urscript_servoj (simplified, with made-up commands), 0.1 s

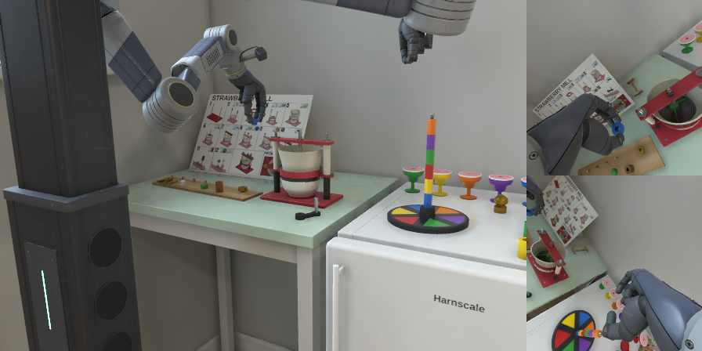R joints 67 78 -68 86 83 -74 -11, 544 -340 1205, 0 0 -100, 91 42 0, 21, tips 16 22 106, 17 72 108, 6 43 74, -10 40 66, -21 39 60. L joints -55 42 56 94 -31 -78 -10, 550 83 1074, 0 0 -100, -100 2 0, 18, tips 15 -29 124, 23 -63 126, 6 -62 125, -10 -43 56, -22 -42 51. Torso joints 752. Base. Camera -564 -655 1218, 82 53 -23, 53 -85 -3
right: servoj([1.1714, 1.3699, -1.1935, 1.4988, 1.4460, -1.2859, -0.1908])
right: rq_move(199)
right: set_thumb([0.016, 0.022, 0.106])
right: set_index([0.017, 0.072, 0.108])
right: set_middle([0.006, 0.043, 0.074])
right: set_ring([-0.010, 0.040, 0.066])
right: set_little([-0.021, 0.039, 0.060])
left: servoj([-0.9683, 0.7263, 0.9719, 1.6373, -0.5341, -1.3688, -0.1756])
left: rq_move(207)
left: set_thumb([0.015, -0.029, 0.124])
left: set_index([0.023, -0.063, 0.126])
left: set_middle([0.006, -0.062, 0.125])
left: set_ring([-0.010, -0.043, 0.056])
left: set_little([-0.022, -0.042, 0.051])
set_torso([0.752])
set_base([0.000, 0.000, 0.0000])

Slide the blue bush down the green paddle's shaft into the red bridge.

right: rq_move(197)
right: set_index([0.017, 0.073, 0.108])
right: set_middle([0.006, 0.044, 0.074])
right: set_little([-0.021, 0.039, 0.059])
left: servoj([-1.0035, 0.8121, 0.9078, 1.5593, -0.6378, -1.3778, -0.0765])
left: rq_move(248)
left: set_thumb([0.016, -0.042, 0.121])
left: set_index([0.022, -0.056, 0.124])
left: set_middle([0.006, -0.057, 0.124])
left: set_little([-0.021, -0.042, 0.051])
set_base([0.000, 0.000, -0.0001])
